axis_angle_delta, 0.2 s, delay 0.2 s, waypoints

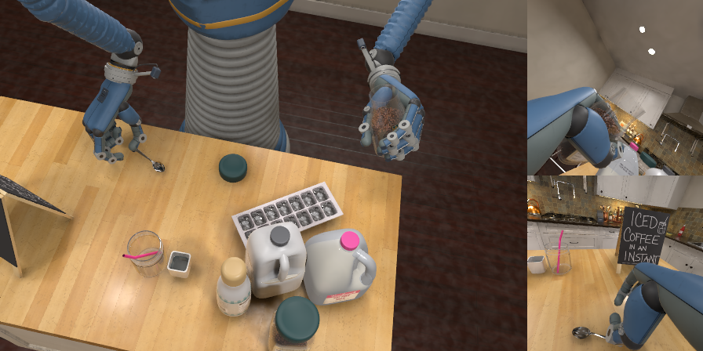R 372 -588 53, 37 6 -93, 16 -99 0, 7, tips 29 51 177, 32 100 179, 11 67 116, -18 65 106. L 818 -78 281, 40 -90 -17, -86 -31 -41, 20, tips 27 -49 196, 37 -101 197, 8 -89 198, -22 -100 193. Camera 1205 -733 1246, -40 32 -86, 55 83 5

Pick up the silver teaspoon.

right position: -2.3 3.4 -1.8; rotation: 0.06 -0.08 0.99 6.2; gripper: 0.8; thumb: 0.0 -0.1 0.0; index: 0.0 0.1 0.0; middle: -0.1 0.2 0.3; ring: 0.0 0.0 0.0
left position: 0.0 -0.1 0.1; rotation: -0.96 -0.18 0.24 0.3; gripper: 0.5; thumb: 0.3 -2.4 -0.7; index: -0.1 1.2 -0.3; middle: 0.0 0.6 -0.3; ring: 0.0 0.2 0.0
